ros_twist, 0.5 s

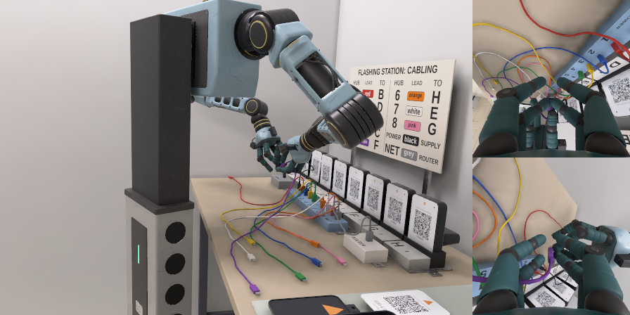R 319 -15 160, 1 80 -60, 1 60 80, 14, tips 19 -15 131, 19 15 131, -19 16 131, -19 -18 131. L 335 29 145, -1 -57 -82, 100 0 -1, 15, tips 18 16 131, 19 -15 131, -19 -8 129, -19 7 128. Base. Camera -546 -959 407, 58 80 -18, 81 -58 3

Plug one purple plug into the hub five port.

right_twist: {linear: {x: 0.000, y: 0.000, z: -0.001}, angular: {x: 0.00, y: 0.00, z: 0.00}}
right_gripper: {position: 0.000}
right_thumb: {thumb_x: 0.000, thumb_y: 0.015, thumb_z: 0.000}
right_index: {index_x: 0.000, index_y: -0.017, index_z: 0.000}
right_middle: {middle_x: 0.000, middle_y: -0.017, middle_z: 0.000}
right_ring: {ring_x: 0.000, ring_y: 0.011, ring_z: 0.002}
left_twist: {linear: {x: 0.000, y: 0.000, z: 0.000}, angular: {x: 0.00, y: 0.00, z: 0.00}}
left_gripper: {position: 0.015}
left_thumb: {thumb_x: 0.000, thumb_y: 0.000, thumb_z: 0.000}
left_index: {index_x: 0.000, index_y: 0.000, index_z: 0.000}
left_middle: {middle_x: 0.000, middle_y: 0.000, middle_z: 0.000}
left_ring: {ring_x: 0.000, ring_y: 0.000, ring_z: 0.000}
cmd_vel: {linear: {x: 0.000, y: 0.000}, angular: {z: 0.000}}
